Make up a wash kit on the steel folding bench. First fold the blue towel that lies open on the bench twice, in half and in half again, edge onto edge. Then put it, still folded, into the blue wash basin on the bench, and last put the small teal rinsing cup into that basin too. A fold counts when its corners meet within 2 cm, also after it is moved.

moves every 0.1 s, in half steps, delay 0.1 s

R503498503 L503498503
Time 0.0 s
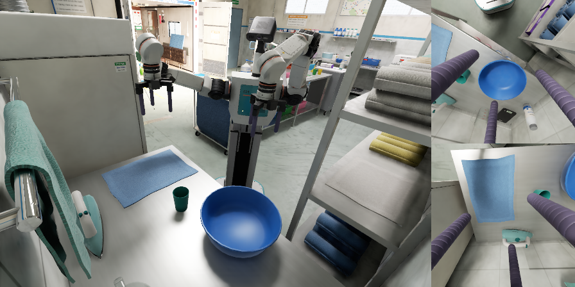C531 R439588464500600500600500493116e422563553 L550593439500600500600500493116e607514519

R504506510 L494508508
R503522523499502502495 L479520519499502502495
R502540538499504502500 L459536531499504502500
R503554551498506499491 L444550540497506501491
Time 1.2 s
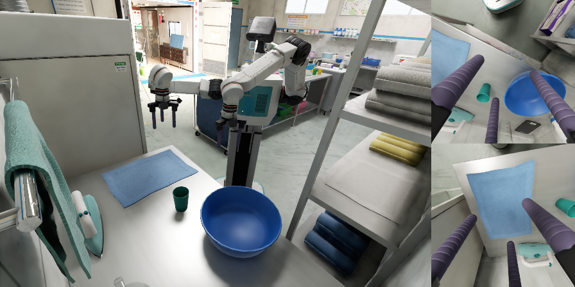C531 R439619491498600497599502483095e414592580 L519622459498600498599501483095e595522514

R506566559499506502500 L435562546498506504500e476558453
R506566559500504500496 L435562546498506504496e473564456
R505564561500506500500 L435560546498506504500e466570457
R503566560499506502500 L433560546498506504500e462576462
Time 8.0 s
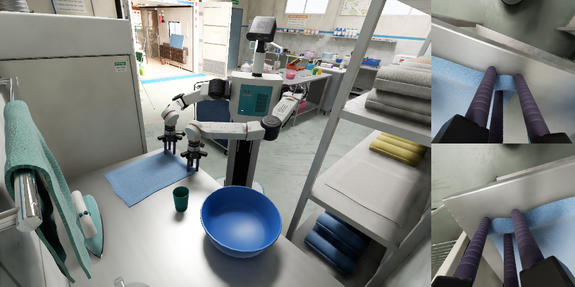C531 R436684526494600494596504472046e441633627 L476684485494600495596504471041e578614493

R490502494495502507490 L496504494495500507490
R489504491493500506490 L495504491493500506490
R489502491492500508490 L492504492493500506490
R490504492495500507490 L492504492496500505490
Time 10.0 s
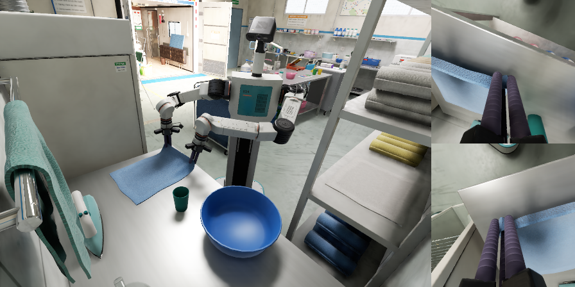C531 R437669524503600502596498471013e432625619 L477669485473596499592525470012e592613485

R559416529521502476500 L553416522501502481500e504428486
R561416530522502479500 L555416523500502480500e500420489
R563416531522502479500 L555414523500502480500e499418493
R565416532522502479500 L555414525500504480500
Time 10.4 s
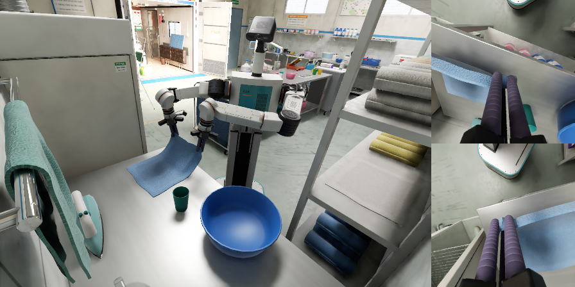C531 R447653529516598514594489469012e426616613 L486654489482598499594517470012e595599481

R561418530520502478500 L553418524501504481500e502416501
R550432525518502482500e483462478 L545432521501502483500e498432506
R538450518514502486500e487470484 L532450516501500487500e500450506
R521472511 L520474510e496470505
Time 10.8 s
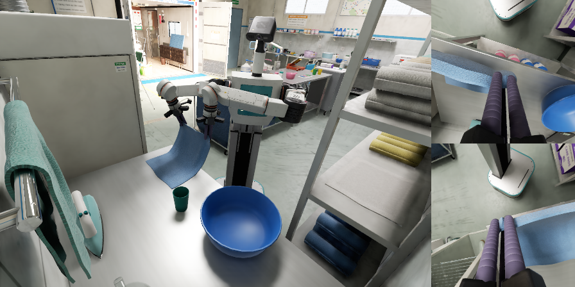C531 R459636535530591527592480465012e422608608 L496637493495600500594505468012e597582481

L509490504e495492502
hold
hold
L504498502498502499500
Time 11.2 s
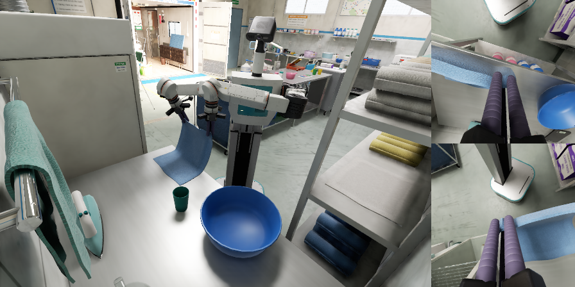C531 R463632536535589531590478464012e421606607 L499632495499600500595501468012e597579481

hold
hold
hold
hold
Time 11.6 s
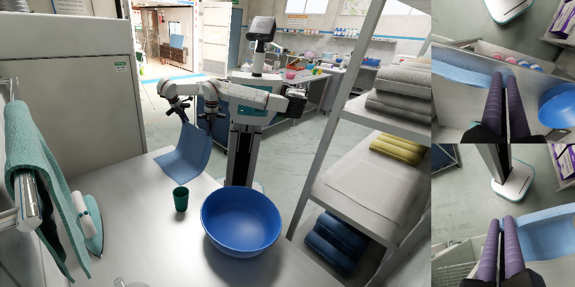C531 R463632536535589531590478464012e421606607 L499632495500600500594500467012e597578481

hold
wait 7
R503484503 L502484501
R504476502e494478498 L504476502
R506500500 L507500503
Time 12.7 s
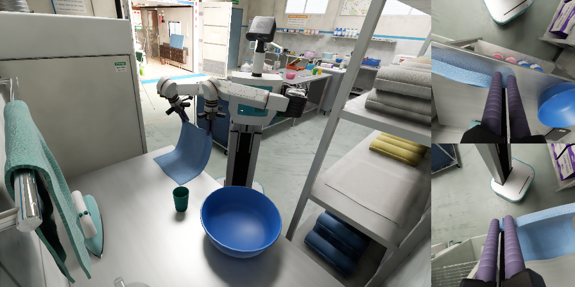C531 R463630536534589531590478464012e421606607 L499630495500600499594500467012e597577481

R510532502503498499500 L511532500e500528496
R512556498502498501500 L511558494e503548493
R508572492501500503500 L508570490e505552493
R497574486497500507500 L496572483e499554497
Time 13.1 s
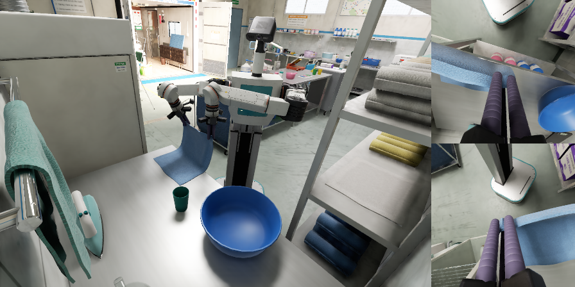C531 R464638536534588533591478464012e421607607 L501639494500600500594500467012e598582480

R482570480491500511500 L484570476497500501500e484554502
R470564472485500515500e505510504 L471564471497498503500e476554510
R462558467482500518500e508524506 L464558467496498505500e471552512
R458556465481500520500e510528506 L460554466496500505500e468546515
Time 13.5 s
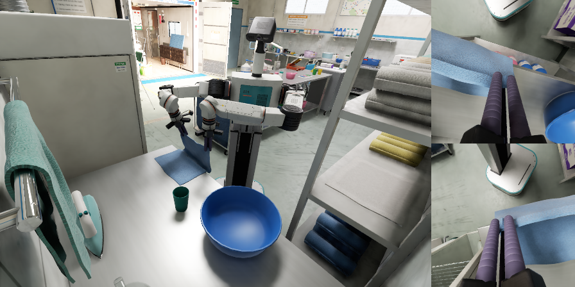C531 R460654530526593527592483466012e422611608 L496654488499600499595500468012e596593480

R460554466482500518500e508522508 L463552465494500504500e466544518
R468544473485500515500e506514507 L469542472
R475530481488500512500 L478530480497500503500
R487514490 L491514490
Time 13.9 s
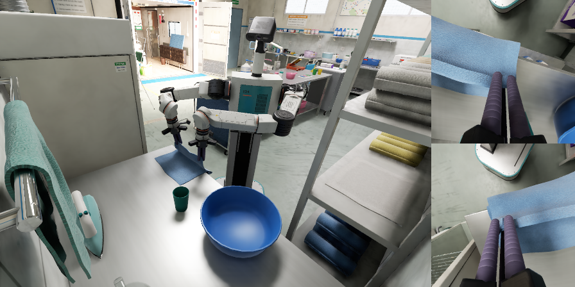C531 R452665523516598516594490467012e423615609 L488665481498600497595501468012e589602484

R498502499497500503500
L502496501
hold
hold
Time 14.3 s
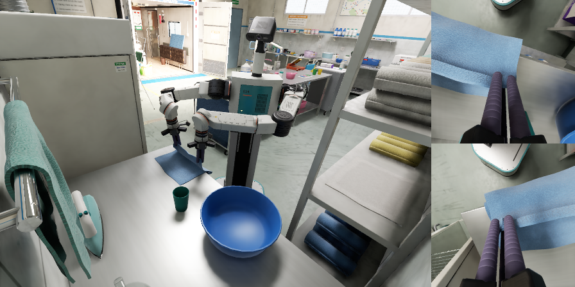C531 R451666522514598513594491468012e424616609 L487666480497600496595502468012e588603484

R498500499 L500500500499500502500
R489510491497502503500 L491508490496502505500
R480520481492502508500e504516495 L479520478492502508500
R470528474491502511500e508534490 L469528472491502511500
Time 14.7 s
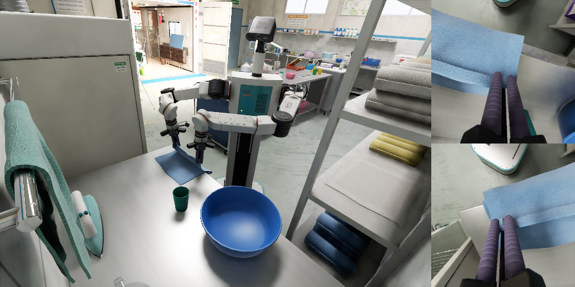C531 R449668521512599512594492467012e424616609 L485668479494600495594503467012e588604485

R465532470489502511500e513546490 L464532467490502513500
R466534468489502511500e516552492 L465532466489502515500
R467534469488502512500e520552489 L464530467488502514500
R472528473491502511500e519550491 L469528472488500512500
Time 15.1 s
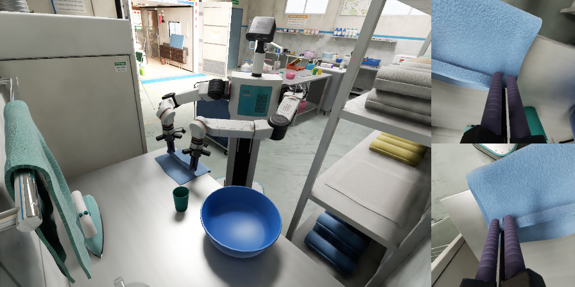C531 R442675514505600505594497466012e426625607 L477675471485598488593510465012e585610487

R476522479492502510500e518542492 L477522477492500510500
R487512490e512524496 L488510486495500507500
hold
hold
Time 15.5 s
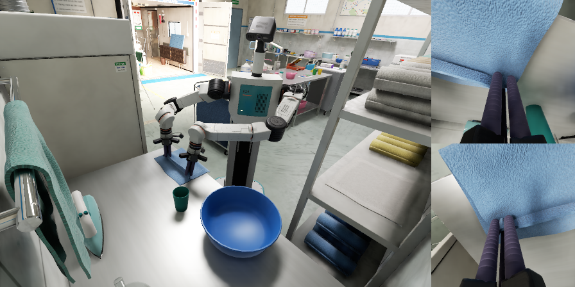C531 R437680510500600500594500465012e430633606 L473679467480597484592513464012e583613489

hold
L502498501
R502498501499500502516 L502498501500500500516
R498500499495500507500e509514504 L498498499497500503500
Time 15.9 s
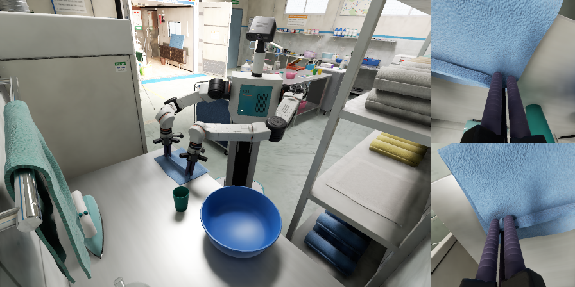C531 R437680510500600500594500465012e430634606 L473679467480597483592513464012e584613489

R495502496488500514540e525534513 L495500496495500507539
R494500489482500523530 L489498495494500510500
R492494482480500526520 L482494490491500511525
R487490475481500525500 L478492486488500512500
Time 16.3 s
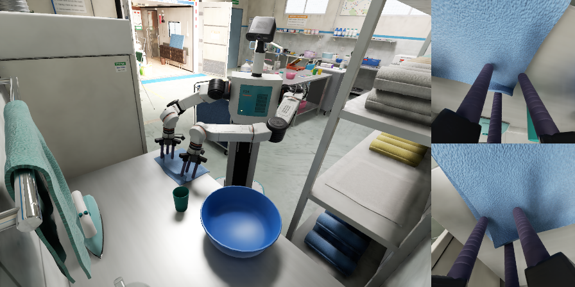C531 R436680508488599490593508465059e434639609 L471679466475595480592517464060e585614489

R480490470483500521500 L472492484488500514500e493508506
R474492469487500516500 L470490479490500513500e490510509
R469492472492500510500 L467488475491500511500e485502511
R466490473495500507500 L467488471488500512500e481498509
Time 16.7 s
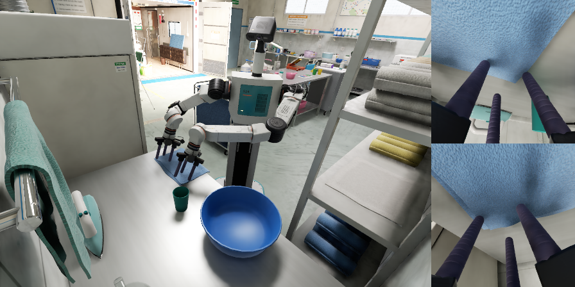C531 R431679501474594479591517463070e436641609 L464678461466590472590522462070e584615489

R464490472496500505500 L464488472488500512500e479502513
R466488473497500503500 L468486473490500513500
R468482473 L470480474489500515500
R479466483 L479462483491500511500
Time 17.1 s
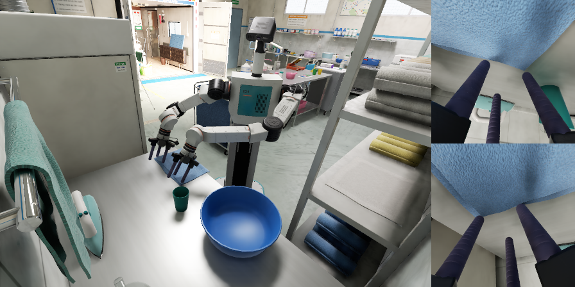C531 R423677494472593477591518463070e434641605 L456676454458584466588527460070e580615491

R492446492 L492444494e494484500
R498440499 L500440500
R502448501 L502450501
R502466501 L502466501
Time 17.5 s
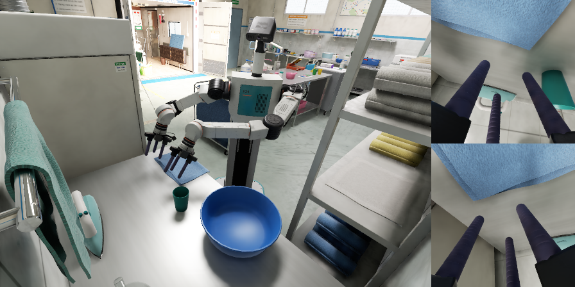C531 R420666492472593477591518463070e430637601 L454665453456582463587529460070e580611491

hold
hold
hold
hold
hold
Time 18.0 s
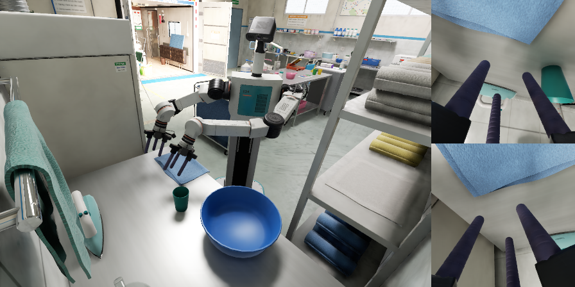C531 R420664492472593477591518463070e429635600 L453662452456582463587529460070e580609490

hold
R503498503
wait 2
R501496507500490500500 L508498518495508502500
R504496512502482501500 L513498536488516502500
R506496516504474502500 L519498549484522502500e535516484
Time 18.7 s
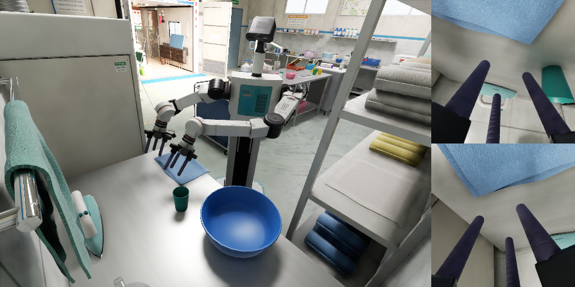C531 R420664493472593477591518464070e429635601 L454662453455582463586529459070e581609489

R506496516506468500503 L520500556481526503503
R506498518507466499500 L520504560480528502500
R506498518506466500500 L520504560480530502500
R506498518506464500500 L520502560480530502500e533510488
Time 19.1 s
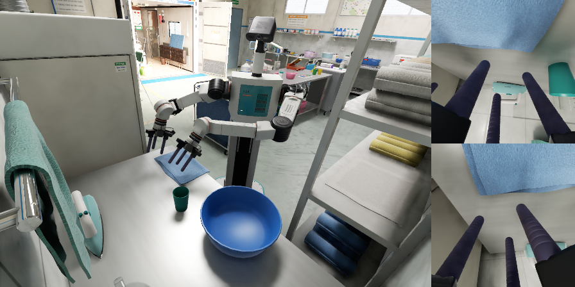C531 R421663496478594474597519488070e431635605 L458663465446575462575523438071e590611485

R506496518506464500504 L519500558480530502500e530512491
R506496518507466499500 L519502558480530502500e530508491
R506496518507466499500 L519502558480530502500e527504492
R505496515504464500500 L519502558480530502500e525502493
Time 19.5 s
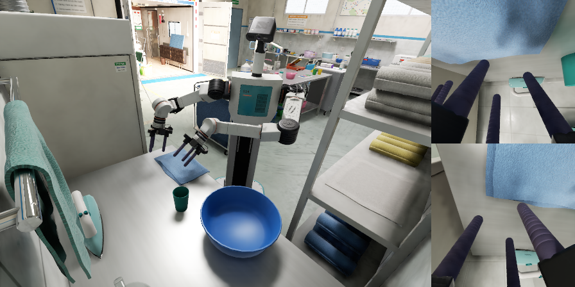C531 R422663500485595474597519515074e431633610 L461664478436568464559512420073e599613482

R506498516504464500500 L518502555480530502503e525500493
R506498518507466499500 L520502556480530500500e522500494
R506496518507466499503 L520502556480530502500
R506496516506466500500 L517502557480530502500
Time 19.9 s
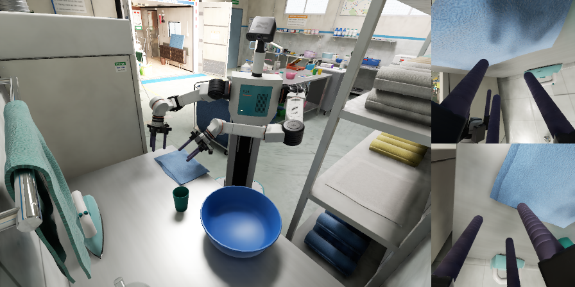C531 R423663503493597475589517542074e431630612 L465665490428562469539499408076e605613481

R506496516506464500500 L518502555480530502500
R506496518506464500500 L519500558480530502500
R506496518506466500500 L519502558480530502500
R506498518507466499500 L519502558480530502503
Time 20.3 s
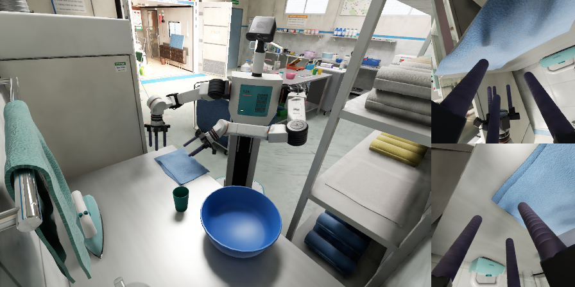C531 R424663506499598478577515563077e430626614 L468665501421557476520486403076e609612479

R506498518507464499500 L521502559480530502500
R506496518506464500503 L520502560480530502500
R506498518506466500500 L518504562480530502500
R506504518507468499500 L513512566480530507500
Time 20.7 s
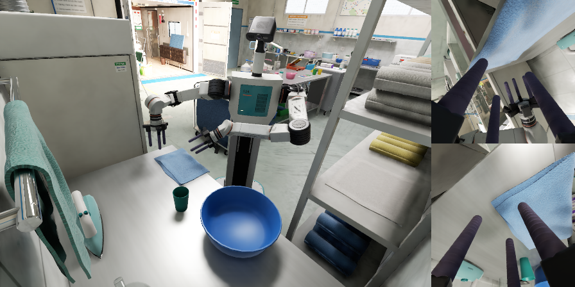C531 R424663509505599484554511583077e429622615 L473666515415552487495469405079e611610478

R506512516505470498500 L504518567482526512500e506552511
R504512510502480501500 L497518549489516511500e513580521
R502510505 L494514524496506509500e519588527
R503508503 L493510512499502508500e525592534
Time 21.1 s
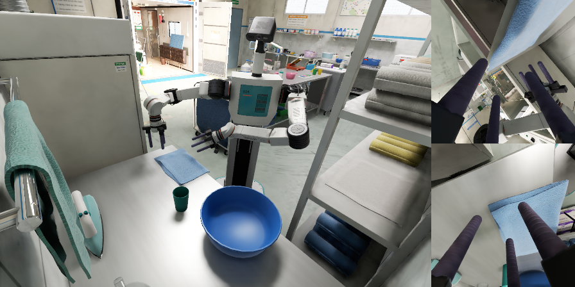C531 R425665512508599489535508593080e428619616 L474670528411545497481456412079e613620481

R504510502500500500500 L492510514500502506500e526602546
R502510501500498500500 L493512512500500506500e528608557
R501508503 L493512512499500508500e527604565
R501508503500498500500 L493512512499502508500e524596571
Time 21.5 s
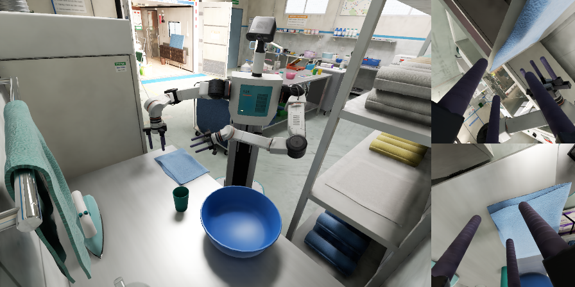C531 R425668512508599489534507594080e428619616 L472673531409541498482455413079e618641490

R503508503 L495512513499500508500e521590578
R503510503 L493514512498500510500e518586588
R501512503 L491516511500500511500e513578592
R502514501 L488516512500500511500e507568592
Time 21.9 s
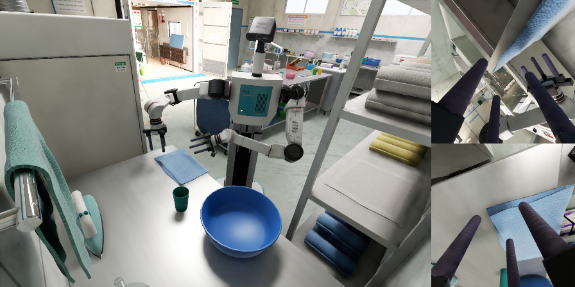C531 R425670513508599489533507594080e428620617 L470676533406535498484453413079e623661507

R502508501 L492512510e503546571
R502502501 L498504506500498504500e501522535
Le498506510
hold
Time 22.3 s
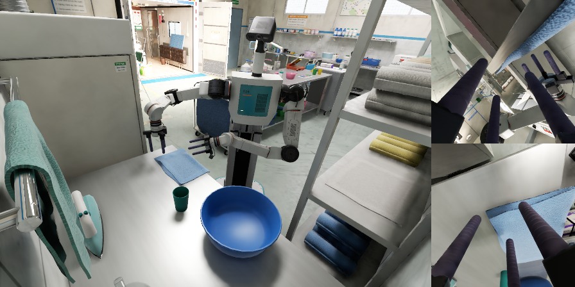C531 R425673513508599489533507594080e429621617 L468679535405531498487452413079e625671521

hold
hold
R503502503 L484504502e479506513
R503508503 L465508501e463512526
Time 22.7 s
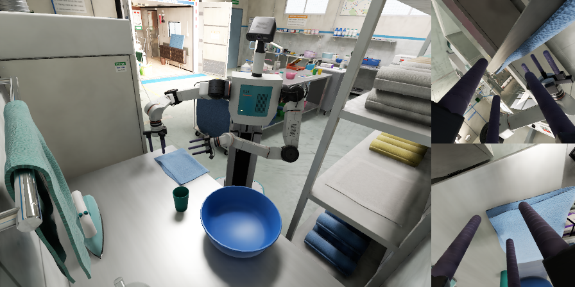C531 R425673513508599489533507594080e429621617 L467679534405530497487452413079e625671522

R501510503 L456512501501500498500e455512531
R500510500 L455512499e454510533
R502510501502500501500 L459512500e457510534
R504510502 L466510499500500500476e463508532
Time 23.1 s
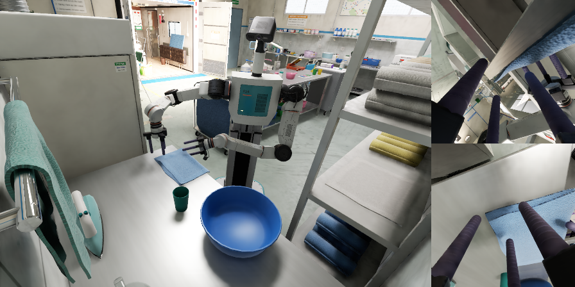C531 R425675513508599489533507594080e429621617 L458682534405531498486453413079e616674528

R504508502500500500500 L482504501e476506520
R504508502 L495498502500500500460
R504510502 L502496501498500499470
R502510501 L504494502498500499461
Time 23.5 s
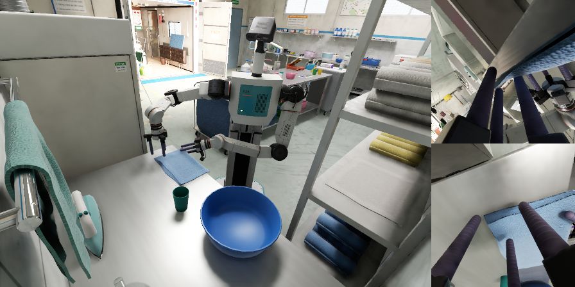C531 R426678513508599490533507594080e429622616 L453683534405531498486453413033e611675532

R502510501
R501508503 L502496501
R501508503
R504510502 L502496501
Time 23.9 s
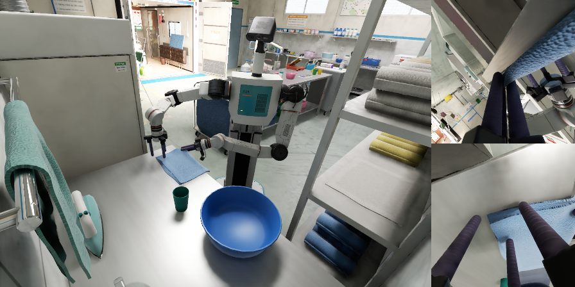C531 R426681513508599490533507594080e429622616 L453682534405532498486452413011e611675532

hold
hold
hold
hold
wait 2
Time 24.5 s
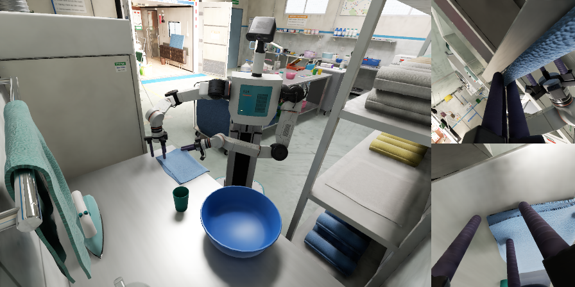C531 R426682512508599490533507594080e430623617 L453682534405532498486452413010e611675532

hold
L499498502
hold
hold
L502498501
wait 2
R506502507502502501500
R510504513502504501500
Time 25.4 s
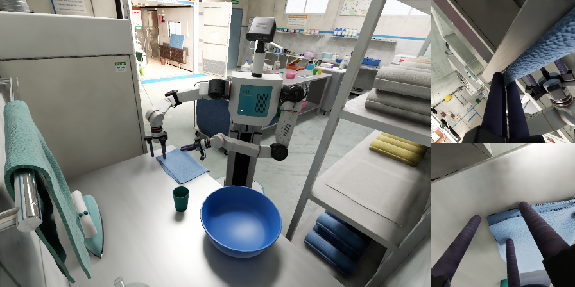C531 R426682512508599490533507594080e430623617 L453682534405532498486452413010e611675532

R510506513502506501500
R507506509502504501500
R504508506502502501500
R503508503500500500490
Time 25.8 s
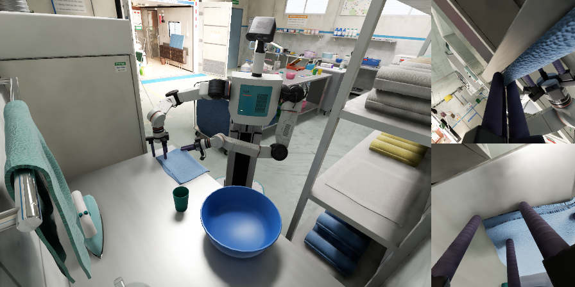C531 R427684514507599491536505593080e430623618 L453682534405532498486452413010e611675532

R504506502500500500500
R504506500500500500490
R507504494499500497490
R511504489497500497490
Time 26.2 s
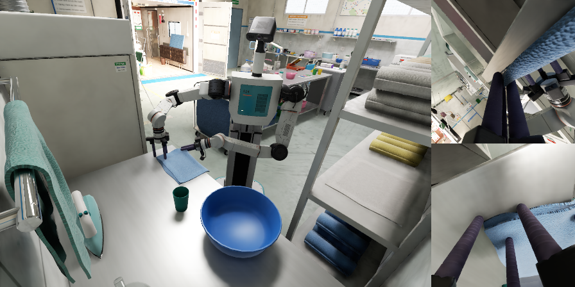C531 R427684515507599492537505593071e430623618 L453682534405532498486452413010e611675532

R514504488495500496490
R514504486495498496490
R514504486495498496490 L502500501
R512504486493498495490
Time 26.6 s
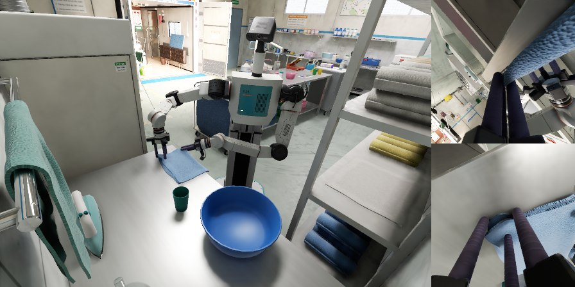C531 R429684513509599489538507592052e431625617 L453682534405531498486452413011e611675532

R512504488492498492490 L500500500500500500500
R514504488492500492490 L500500500
R514506486495500496490
R512506486498498499490
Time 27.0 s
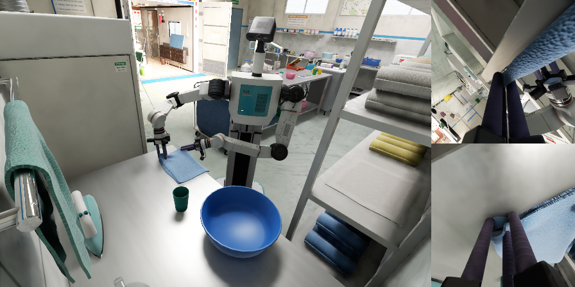C531 R431684510512598485538509592033e432627617 L453682534405531498486452413011e611675532

R510506487498498499490
R509506489498500499490
R505506493498500499490
R503508497500498500490
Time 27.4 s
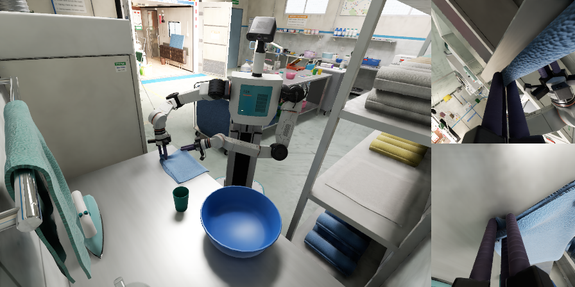C531 R433684508513598484538510592021e431628616 L453682533405531498487452413011e611675532

R501508498500500500490
R501508498499500502490 L503502503
R501508498499500502491
hold
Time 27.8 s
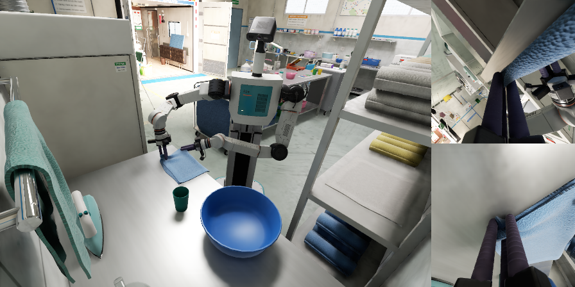C531 R433684508514598484537510592019e431628615 L453682534405531497487452413011e611675532

hold
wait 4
Le499506519
Le498512532
Le496512531
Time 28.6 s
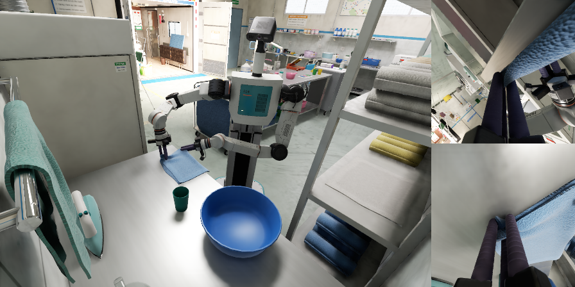C531 R433684508514598484537510592019e431627615 L453682534405531498487452413011e611676533

R502504496 L504496502504498500500e497512533
R505496493501500503500 L508486497514494502500e501512539
R509486489503500503500 L512476492525490502500e502512538
R512478486503500503492 L516470487530488502500e502510538
